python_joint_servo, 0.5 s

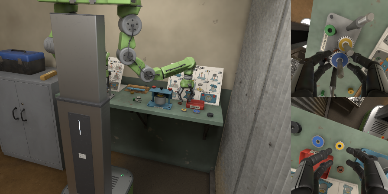R joints 55 -7 43 70 130 135 -35, 318 -534 91, 0 0 -100, -34 94 0, 35, tips 18 -26 147, 18 25 147, -18 25 146, -18 -26 147. L joints -17 -36 54 86 132 130 -13, 361 112 77, 0 1 -100, 95 30 1, 41, tips 19 29 146, 18 -28 146, -18 -29 146, -18 29 146. Torso joints 809. Base. Camera -1030 -613 626, 89 25 -37, 28 -96 4
right.servo_j([0.956, -0.120, 0.746, 1.226, 2.267, 2.349, -0.605])
right.gripper.move(0.035)
right.move_thumb(0.018, -0.026, 0.147)
right.move_index(0.018, 0.025, 0.147)
right.move_middle(-0.018, 0.025, 0.146)
right.move_ring(-0.018, -0.026, 0.147)
left.servo_j([-0.300, -0.633, 0.942, 1.501, 2.311, 2.273, -0.219])
left.gripper.move(0.041)
left.move_thumb(0.019, 0.029, 0.146)
left.move_index(0.018, -0.028, 0.146)
left.move_middle(-0.018, -0.029, 0.146)
left.move_ring(-0.018, 0.029, 0.146)
torso.move(0.809)
base.move(0.000, 0.000, 0.000)

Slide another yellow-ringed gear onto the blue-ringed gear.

right.servo_j([0.956, -0.096, 0.684, 1.227, 2.308, 2.289, -0.513])
left.servo_j([-0.302, -0.670, 1.033, 1.506, 2.242, 2.375, -0.286])
left.gripper.move(0.044)
left.move_thumb(0.019, 0.030, 0.146)
left.move_index(0.018, -0.030, 0.146)
left.move_middle(-0.018, -0.030, 0.146)
left.move_ring(-0.018, 0.030, 0.146)
